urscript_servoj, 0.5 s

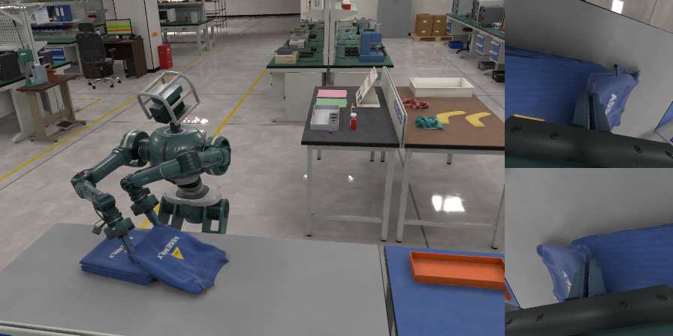R joints 79 16 -77 75 86 -68 -122, 554 43 927, 14 47 -87, 0 -88 -47, 4. L joints 109 2 -112 102 106 -96 93, 355 44 928, 1 48 -88, -1 88 48, 5. Torso joints 356. Base. Camera 1714 948 1875, -86 -30 -41, -30 95 -4
servoj([1.3842, 0.2810, -1.3519, 1.3157, 1.5028, -1.1935, -2.1256]) # right
rq_move(245) # right
servoj([1.8991, 0.0391, -1.9477, 1.7744, 1.8566, -1.6671, 1.6242]) # left
rq_move(244) # left
set_torso([0.356])
set_base([0.000, 0.000, 0.0000])

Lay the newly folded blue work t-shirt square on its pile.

servoj([1.3831, 0.2840, -1.3508, 1.3182, 1.5032, -1.1919, -2.1253]) # right
rq_move(255) # right
servoj([1.8990, 0.0369, -1.9471, 1.7724, 1.8576, -1.6677, 1.6246]) # left
rq_move(255) # left
set_base([0.000, -0.040, 0.0001])
